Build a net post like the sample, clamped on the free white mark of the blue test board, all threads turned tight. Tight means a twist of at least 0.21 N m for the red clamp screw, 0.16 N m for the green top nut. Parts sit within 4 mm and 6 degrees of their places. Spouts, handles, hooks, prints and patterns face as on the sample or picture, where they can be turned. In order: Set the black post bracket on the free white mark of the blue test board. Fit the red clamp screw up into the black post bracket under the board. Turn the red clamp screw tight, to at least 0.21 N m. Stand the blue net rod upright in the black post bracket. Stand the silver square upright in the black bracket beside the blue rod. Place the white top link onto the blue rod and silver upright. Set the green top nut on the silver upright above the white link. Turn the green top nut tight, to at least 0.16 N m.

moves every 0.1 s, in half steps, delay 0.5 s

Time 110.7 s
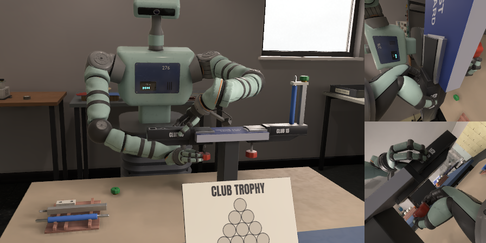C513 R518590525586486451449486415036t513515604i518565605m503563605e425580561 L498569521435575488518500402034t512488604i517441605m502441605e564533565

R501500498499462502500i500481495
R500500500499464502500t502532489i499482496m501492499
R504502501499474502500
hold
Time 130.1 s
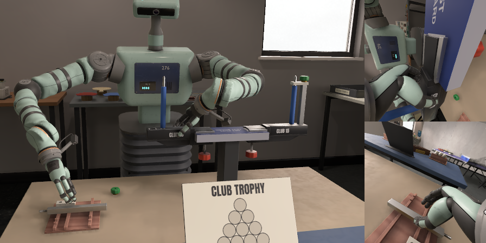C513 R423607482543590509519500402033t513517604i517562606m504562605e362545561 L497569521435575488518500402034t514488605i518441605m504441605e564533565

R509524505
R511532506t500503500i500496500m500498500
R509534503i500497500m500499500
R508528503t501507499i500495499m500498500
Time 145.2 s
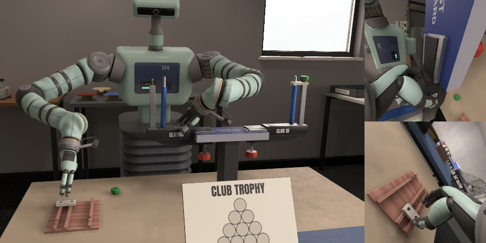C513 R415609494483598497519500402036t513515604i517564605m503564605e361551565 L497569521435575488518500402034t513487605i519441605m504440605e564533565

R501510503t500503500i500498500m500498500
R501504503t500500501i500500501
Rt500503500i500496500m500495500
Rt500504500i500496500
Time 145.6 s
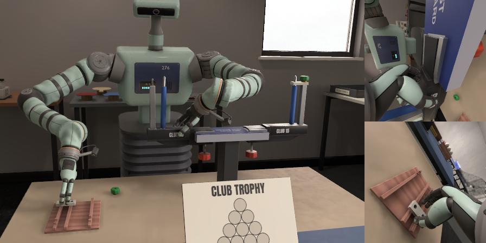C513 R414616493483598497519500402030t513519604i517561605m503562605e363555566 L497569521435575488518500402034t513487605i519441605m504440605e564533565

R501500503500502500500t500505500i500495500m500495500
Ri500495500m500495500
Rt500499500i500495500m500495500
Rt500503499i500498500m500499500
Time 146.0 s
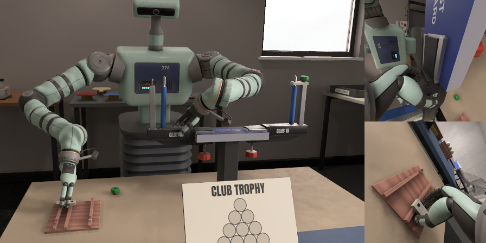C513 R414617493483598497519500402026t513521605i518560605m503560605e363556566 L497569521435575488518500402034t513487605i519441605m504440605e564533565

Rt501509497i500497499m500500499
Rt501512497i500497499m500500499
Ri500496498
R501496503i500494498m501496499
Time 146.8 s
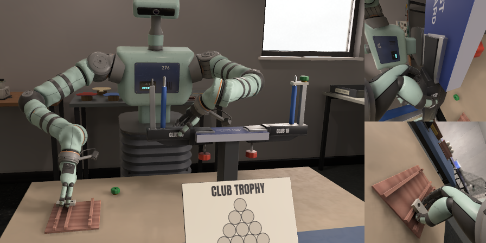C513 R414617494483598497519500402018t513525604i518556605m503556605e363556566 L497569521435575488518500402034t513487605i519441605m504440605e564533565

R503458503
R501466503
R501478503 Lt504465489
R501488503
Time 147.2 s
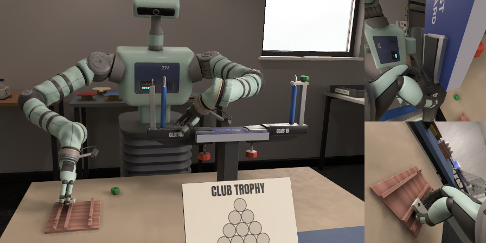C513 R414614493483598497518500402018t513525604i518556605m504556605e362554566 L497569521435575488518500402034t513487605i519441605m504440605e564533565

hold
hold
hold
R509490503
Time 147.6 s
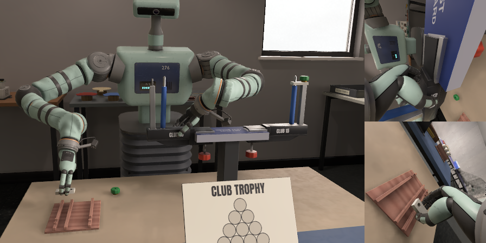C513 R414607493483598497519500402018t513525604i518556605m504556605e361550566 L497569521435575488518500402034t513487605i519441605m504440605e564533565

R515476505
R525458507
R535442508500498500500
R543426511
R548416515
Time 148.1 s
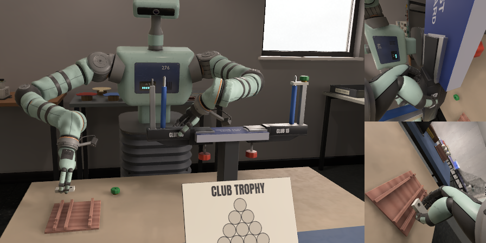C513 R414606494483598497519500402018t513525604i518556605m504556605e361550565 L497569521435575488518500402034t514487605i519441605m504440605e564533565

R550412515499500502500
R552412516
R551412518
R551412518
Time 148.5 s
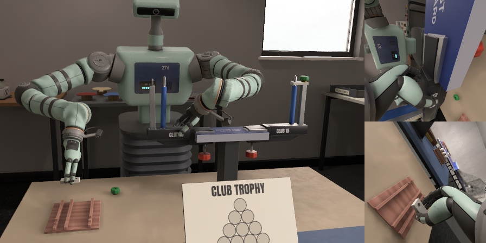C513 R420595495483598497519500402018t513525604i518555605m504556605e362546562 L497569521435575488518500402034t514487605i519441605m504440605e564533565

R551414518
R553414519
R553414519
R552414520
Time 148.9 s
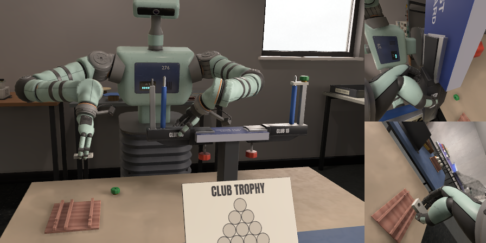C513 R431576498482598496520500402018t513525604i518555605m504556605e368538554 L497569521435575488518500402034t514487605i519441605m504440605e564533565

R554416521
R554416521
R556416522499498502500
R558418522
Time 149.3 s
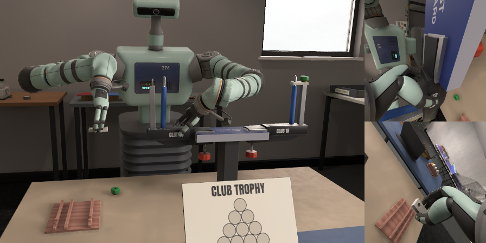C513 R442556501482598496520500402018t513525604i518555605m504556605e376528547 L497569521435575488518500402034t514487605i519441605m504440605e563533565

R561420526
R563424526
R567432528
R570446529e570454499
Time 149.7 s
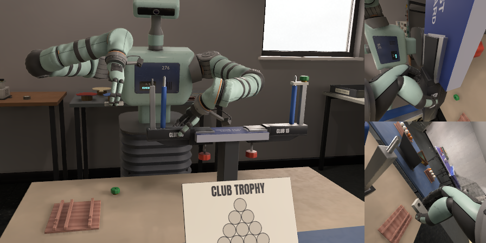C513 R453538505482598496520500402018t513525604i518555605m504556605e387512542 L497569521435575488518500402034t514487605i519441605m504440605e563533565

R568470528498498499500
R561496526t502509498
R544516520
R528526512
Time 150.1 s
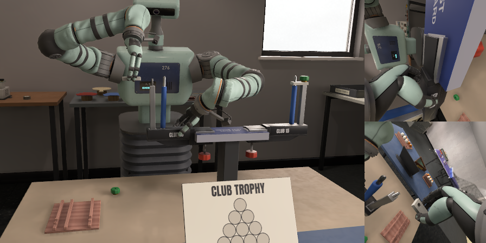C513 R466520510481598496520500402018t513525604i518555605m504556605e400497541 L497569521435575488518500402034t514487605i519441605m504440605e563533565

R513522507
R504514506500500500500
R501508504
hold
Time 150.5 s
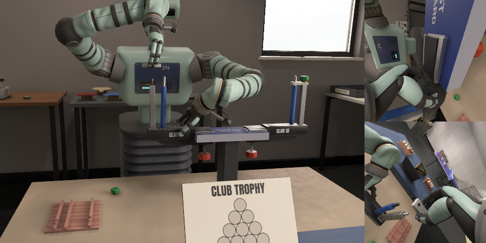C513 R480515515481598495521499402018t514525604i518555605m504555605e412492541 L497569521434575488518500402034t514487605i519441605m504440605e563533565

R501502503
hold
hold
R502504507499492502500
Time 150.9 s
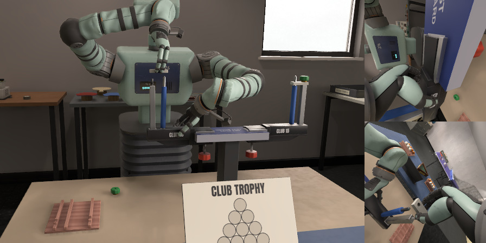C513 R482519516481598495521499402018t514525604i518555605m504555605e413493540 L497569521435575488518500402034t514487605i519441605m504440605e563533565

R503506510499484502500
R504510512500478500500
R504512512500476500500e496540488
R503512510500482500500
R500512506t500509498
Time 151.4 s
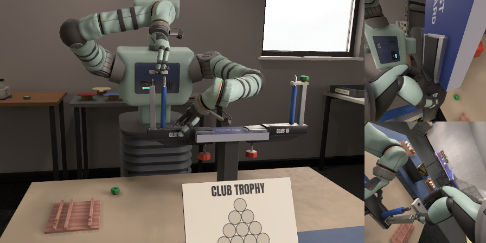C513 R482520516481598495522499402018t514525604i518555605m504555605e412494540 L497569521434575488518500402034t514487605i519441605m504440605e563533565

R497508503
R496504501
R496504501
R495506502
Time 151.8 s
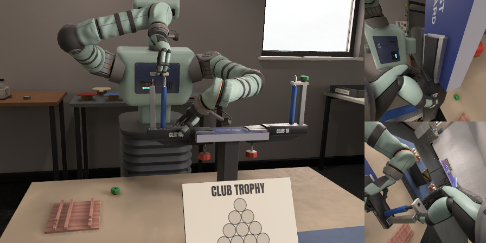C513 R483522518482598492537499407018t514525604i518555605m504555605e411501538 L497569521435575488518500402034t514487605i519441605m504440605e564533565

R497508503
R501510503
R504512501499506502500
R504514499501510503500
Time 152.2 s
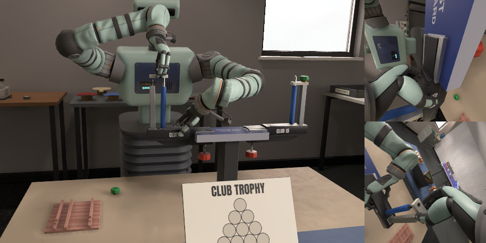C513 R482523518482598492539499408018t514525605i518555605m504555605e409502538 L497569521435575488518500402034t514487605i519441605m504440605e563533565

R504516499502512501500
R504518499500514500500
R504512501500512500500
R504508501500508500500
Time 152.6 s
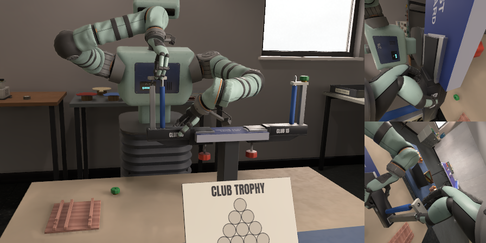C513 R481525517482598492538499408018t514525605i518555605m504555605e409503538 L497569521435575488518500402034t514487605i519441605m504440605e564533565

R501506503500504500500
R501504503500502500500
hold
hold
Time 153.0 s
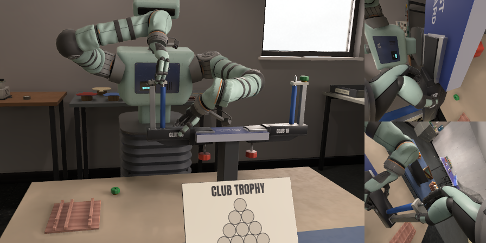C513 R482528517480598494529500404018t514525605i518555605m504555605e411501538 L497569521435575488518500402034t514487605i519441605m504440605e563533565

Rt499507498i499495499
Rt500502500i500498500m500499500
Rt500499500i500501500m500501500
Rt500499500i500501500m500502500
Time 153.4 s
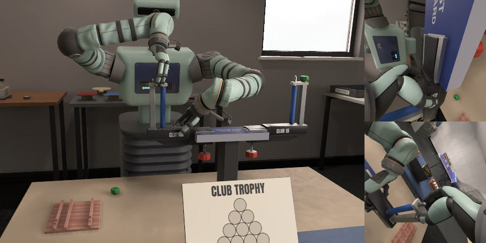C513 R482529516480598495526501403018t514525605i518555605m504555605e411501538 L497569521435575488518500402034t514487605i519441605m504440605e563533565

Rt500499500i500502500m500502500
Rt500498500i500503500m500503500
R501494503t500494500i500506500m500505500
R501484504t500493500m500505500
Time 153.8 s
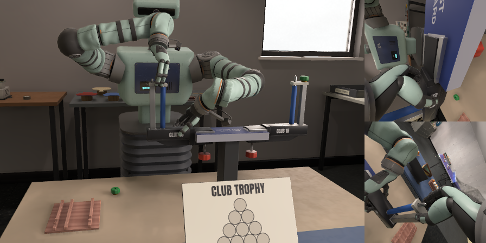C513 R482529516480598495526501403020t514524605i518556605m504556605e411501538 L497569521434575488518500402034t514487605i519441605m504440605e563533565

R499472504t499495500i500503500
R493462502501502498500t499499500i500499500m499500500
R477464500t499495500i500504500m500505500e481486506
R460474499501504496500t500494500i500506500m500506500e465498504
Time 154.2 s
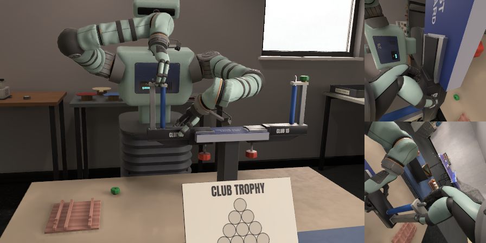C513 R482528516480598495526501403026t514521605i518560605m504559605e411501538 L497569521434575488518500402034t514487605i519441605m504440605e563533565

R444504495502504494500e448518503
R439534493502504494500e436536501 Le496502499
R444560497502504494500e436554501
R451580500501504496500
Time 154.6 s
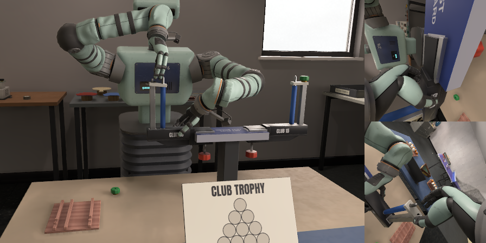C513 R479521516481598496525501403034t513516605i518563606m503563605e409497540 L497569521434575488518500402034t514487605i519441605m504440605e563533565

R461590501501502498500
R467596503501500498500
R470596506499498496500e458580511
R471596509499496496500e461584516
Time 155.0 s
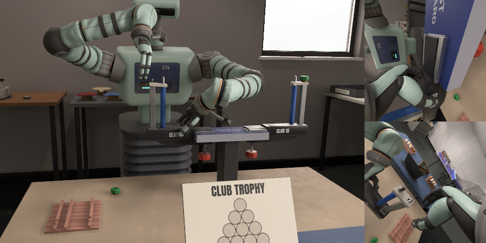C513 R467527514486599498523501403044t513511605i518568605m504568605e396504540 L497569521435575488518500402034t514487605i519441605m504440605e563534565

R473598510501496496500e463580521
R476598513501494496500e463578527
R478598514499492496500
R478598514499490496500
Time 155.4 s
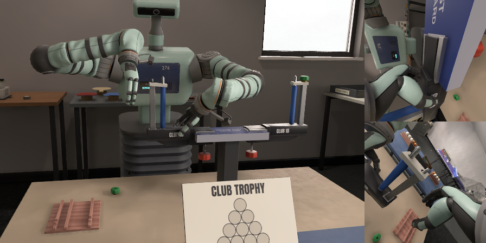C513 R459548514489599498522501403045t513511605i518568605m504568605e385520542 L497569521435575488518500402034t514487605i519441605m504440605e563534565

R479598516501490496500
R481598519502488494500
R483598519500484494500
R484596520499482496500
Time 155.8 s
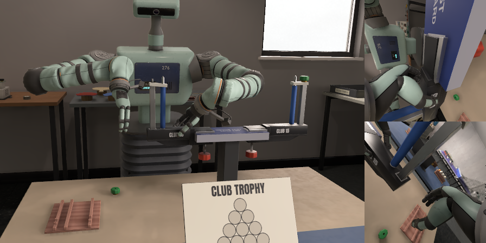C513 R453567516492600498526500404045t513511605i518568605m504568605e378533546 L497569521435575488518500402034t514487605i519441605m504440605e563534566

R487586519501484496500
R492574516501484496500
R495552513501488498500 Li498523492
R499532510501492498500
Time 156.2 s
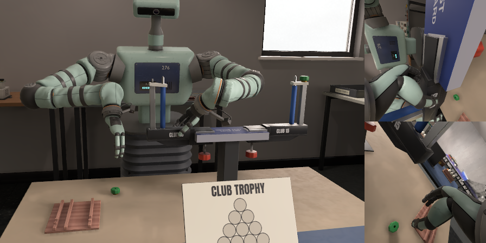C513 R448591519497600499537500407045t513511605i518568605m504568605e368551559 L497569521435575488518500402034t514487605i519441605m504441605e563534565

R500516506
hold
hold
hold
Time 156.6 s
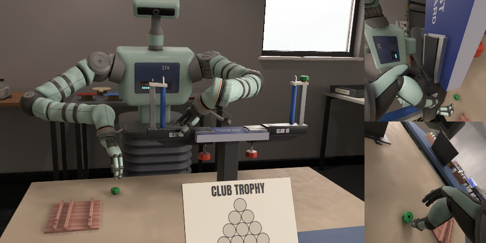C513 R446607523499600499547500412045t513511605i518568605m504568605e364557566 L497569521435575488518500402034t514487605i519441605m504441605e563534565

R504508501
R502516501
R501528503500498500500
R501536503t500504500i500497500m500497500
R501536503500498500500t500505500i499498500m500499500
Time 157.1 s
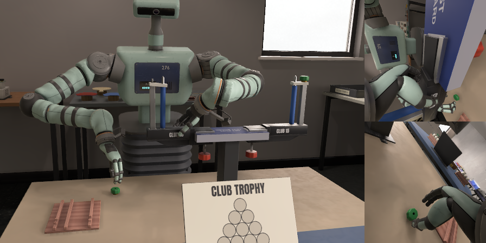C513 R446609523500600500548500413045t513511605i518568605m504568605e364558567 L497569521435575488518500402034t514487605i518441605m504440605e563534565

R501530503t500509499i499495500m500497500
R501522503t500502500i500499500m500499500
R501512503t500505499i500496499m500497499
R501506503t500501500i500497500m500497500
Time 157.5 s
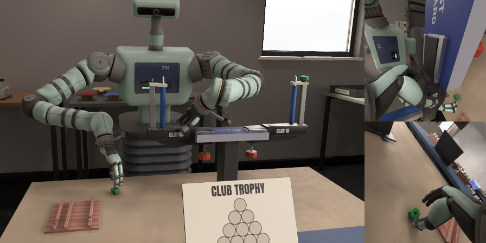C513 R446614523500600500549500413045t513511605i518568605m504568605e364561568 L497569521435575488518500402034t514487605i518441605m504441605e563534565

Rt500504500i500495500m500495500
Rt500503500i500496500m500495500
Rt500504500i500495500m500495500
Rt500504500i500495500m500495500
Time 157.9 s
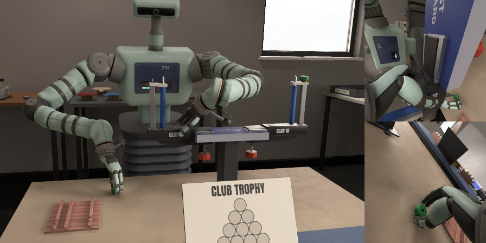C513 R446619523500600500550500413035t513517605i518565605m504566605e365563569 L497569521435575488518500402034t514487605i518441605m504441605e563534565

Rt500499500i500501500m500495500
Rt500502500i500499500m500500499
Rt500507498i500496499m500500499
R502498501t501512497i500493498m500499499
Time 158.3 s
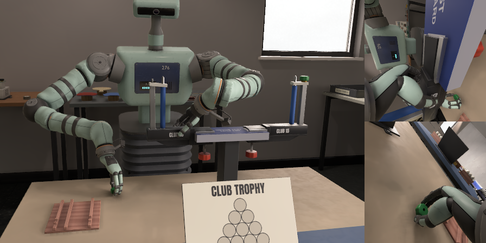C513 R446620523500600500550500413027t513521604i518560605m504560605e365563569 L497569521435575488518500402034t514487605i518441605m504441605e563534565

R502492501t500508498i500495499
R501484503i500494499m500497500
R501474504
R503464503t501507498m500497499
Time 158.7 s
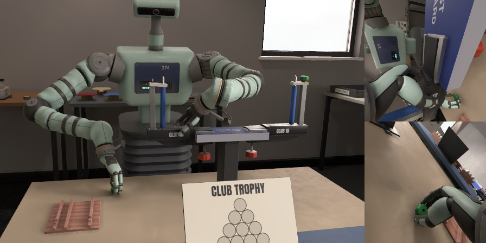C513 R446620523500600500550500413025t513520605i518559606m504558605e365563569 L497569521435575488518500402034t514487605i518441605m504441605e563534565

R501460503t501508498
R501466503
R501478503
R504490501t501509498i499494498
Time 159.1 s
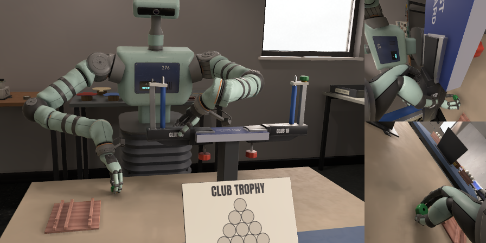C513 R446617523500600500550500413023t513522604i518558605m504558605e365561569 L497569521435575488518500402034t514487605i518441605m504440605e563534565

hold
R501500503t502509498
Rt502510498
Ri500493499
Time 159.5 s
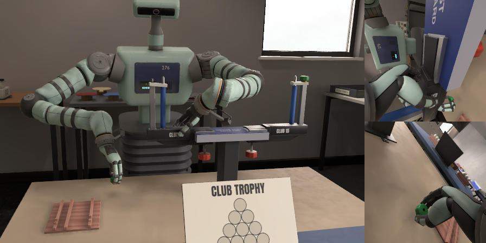C513 R445609523500600500550500413023t513522604i518558606m504558605e363558567 L497569521435575488518500402034t514487605i518441605m504441605e563534565

Rt501510498
R501498503m500497499
R502488501501496498500
R503474499501488496500
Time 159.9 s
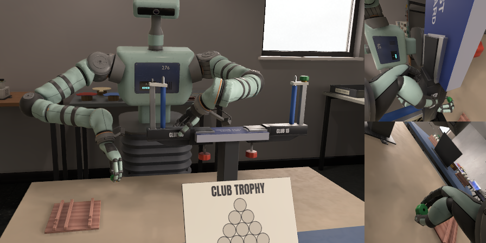C513 R446608523500600500550500413023t513522604i517558605m503558605e363557567 L497569521435575488518500402034t514487605i518441605m504441605e563534565

R502452494502480494500
R503430491503476492500
R504410489503474492500
R507398487502472494500
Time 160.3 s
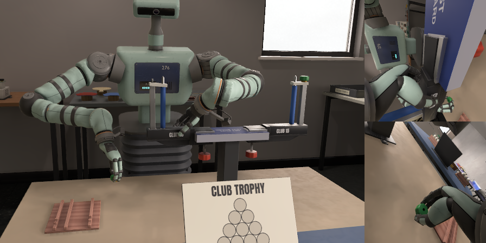C513 R446608523500600500550500413023t513522604i518558606m503558605e363556567 L497569521435575488518500402034t514487605i518441605m504441605e563534565

R512394489502476494500
R516394491501482496500
R518394491501486498500
R522394493499490497500
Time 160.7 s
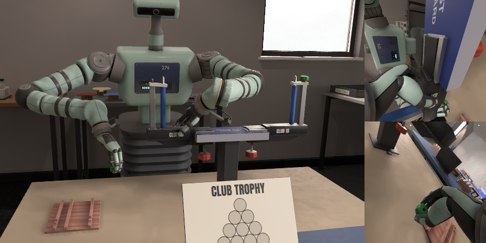C513 R446595521505600502563499422023t513522604i518558606m503558605e360544564 L497569521435575488518500402034t514487605i518441605m504440605e563534565

R525396496499492497500
R527398497499492497500
R531398496499494497500
R533398497499494497500
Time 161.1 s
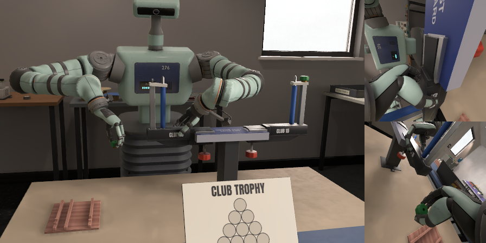C513 R448572518508600504575497434023t513522604i518558606m503558605e360530560 L497569521435575488518500402034t514487605i518441605m504440605e563534565

R539400499499494497500
R545402499499494497500
R551410499498494499500
R559422500497494503500
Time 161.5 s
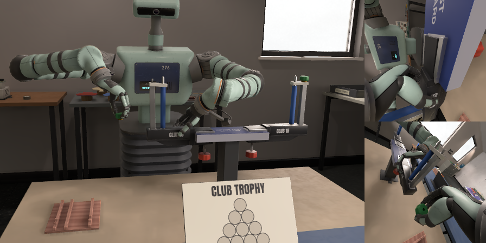C513 R454549516509600504579495439023t513522604i518558606m503558605e365520555 L497569521435575488518500402034t514487605i518441605m504440605e563534565

R563446501495496507500
R563474503495496509500
R549500505494498511500
R535518504495500509500
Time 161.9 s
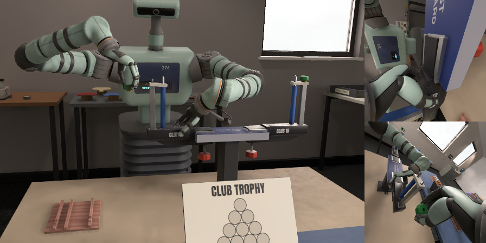C513 R462526515510599504582493443023t513522604i518558606m503558605e375510548 L497569521435575488518500402034t514487605i518441605m504440605e563534565

R518520504
R505514504
R501508504500500500500
R501504503
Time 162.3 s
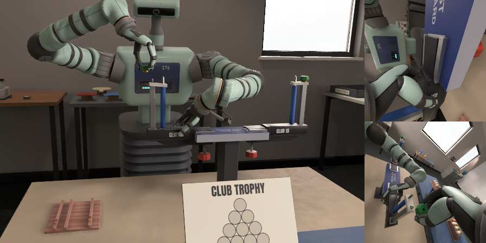C513 R475517515504600501584497446023t513522604i518558606m503558605e389503543 L497569521435575488518500402034t513487605i518441605m504440605e563534565

hold
hold
hold
hold
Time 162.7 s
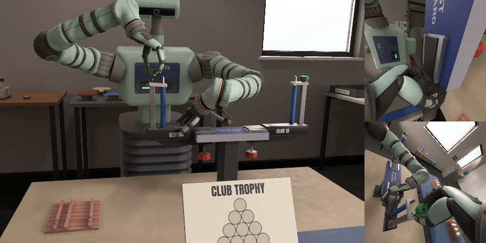C513 R478520515502600500584498446023t513522604i518558606m503558605e390504542 L497569521435575488518500402034t513487605i518441605m504440605e563534566

hold
R502502505
Rt500510498i499492498
hold
hold
Lt502465489i499523491m500511497
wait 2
